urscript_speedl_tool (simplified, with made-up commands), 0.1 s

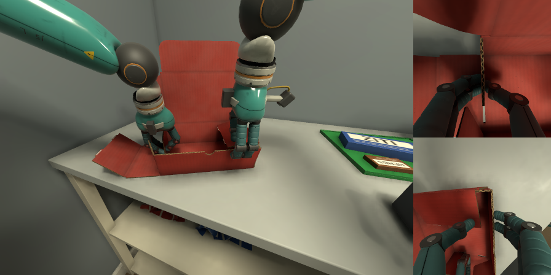R 70 165 282, -3 97 25, 8 25 -96, 31, tips 0 -21 141, 12 27 146, -12 27 147. L -126 223 355, -1 94 34, 100 -1 5, 0, tips 0 7 144, 12 -7 145, -12 -6 146. Base. Head 0 28. Camera 1067, 0 47 88, 100 0 0

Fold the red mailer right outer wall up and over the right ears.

right: speedl(in_tool([0.000, 0.000, 0.000, 0.00, 0.00, 0.00]), a=5)
right: rq_move(176)
right: set_thumb([0.000, 0.000, 0.000])
right: set_index([0.000, 0.000, 0.000])
right: set_middle([0.000, 0.000, 0.000])
left: speedl(in_tool([0.000, 0.000, 0.000, 0.00, 0.00, 0.00]), a=5)
left: rq_move(254)
left: set_thumb([0.000, 0.000, 0.000])
left: set_index([0.000, 0.000, 0.000])
left: set_middle([0.000, 0.000, 0.000])
set_base([0.000, 0.000, 0.00])
set_head([0.00, 0.00])
